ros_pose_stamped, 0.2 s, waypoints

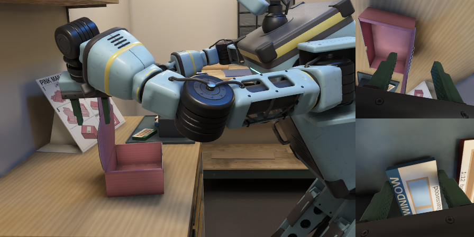R 451 -523 28, -1 0 -100, -12 -99 0, 67. L 607 188 229, 0 -37 -93, 100 -1 0, 54. Base. Camera 435 1101 457, -3 -97 -25, -100 4 -4
right_pose: {position: {x: 0.4505, y: -0.5229, z: 0.0280}, orientation: {x: -0.998, y: 0.062, z: 0.006, w: 0.002}}
right_gripper: {position: 0.0668}
left_pose: {position: {x: 0.6068, y: 0.1881, z: 0.2294}, orientation: {x: 0.696, y: 0.692, z: -0.136, w: 0.134}}
left_gripper: {position: 0.0536}
base: {forward: 0.0000, left: 0.0000, turn_left: 0.000}

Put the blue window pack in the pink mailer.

right_pose: {position: {x: 0.4501, y: -0.5329, z: 0.0580}, orientation: {x: -0.998, y: 0.063, z: 0.007, w: 0.002}}
right_gripper: {position: 0.0614}
left_pose: {position: {x: 0.6069, y: 0.1877, z: 0.2297}, orientation: {x: 0.699, y: 0.690, z: -0.130, w: 0.133}}
base: {forward: -0.0005, left: 0.0003, turn_left: 0.000}
